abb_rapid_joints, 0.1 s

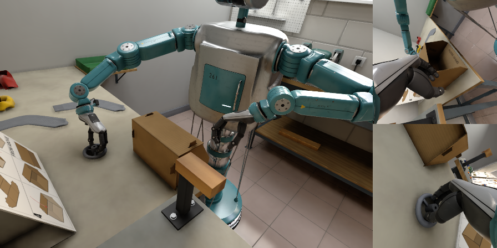R joints 79 35 -101 41 140 -60 -114, 585 -282 27, 23 2 -97, -8 100 0, 37, tips 15 21 125, 22 73 125, 4 73 125. L joints 75 73 -81 136 78 -41 -34, 378 171 173, 38 -4 -92, -1 100 -5, 30, tips 15 -24 124, 21 -69 125, 4 -69 125. Torso joints 337. Base. Camera 942 394 588, -71 -48 -52, -61 79 9
T_ROB_R: MoveAbsJ [78.7,34.6,-101.2,40.9,140.4,-59.9,-113.7], vmax, fine, tool0;
T_ROB_R: g_MoveTo 36.7;
T_ROB_R: Set_thumb [14.9,21.1,124.7];
T_ROB_R: Set_index [21.7,72.7,125.5];
T_ROB_R: Set_middle [4.0,72.8,125.2];
T_ROB_L: MoveAbsJ [74.6,72.6,-81.4,136.0,78.1,-41.3,-33.7], vmax, fine, tool0;
T_ROB_L: g_MoveTo 29.5;
T_ROB_L: Set_thumb [14.5,-24.4,124.2];
T_ROB_L: Set_index [20.7,-69.0,125.3];
T_ROB_L: Set_middle [3.9,-68.9,124.8];
Set_torso [337.0];
Set_base [0.0,0.0,0.0];

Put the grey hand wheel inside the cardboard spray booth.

T_ROB_R: MoveAbsJ [78.9,33.8,-101.5,39.6,140.4,-60.3,-112.2], vmax, fine, tool0;
T_ROB_R: g_MoveTo 37.1;
T_ROB_R: Set_thumb [15.2,20.8,124.5];
T_ROB_R: Set_index [22.0,73.9,125.6];
T_ROB_R: Set_middle [3.9,72.9,125.2];
T_ROB_L: g_MoveTo 29.6;
T_ROB_L: Set_thumb [14.7,-24.5,124.2];
T_ROB_L: Set_index [20.7,-68.5,124.7];
T_ROB_L: Set_middle [3.9,-69.0,124.8];
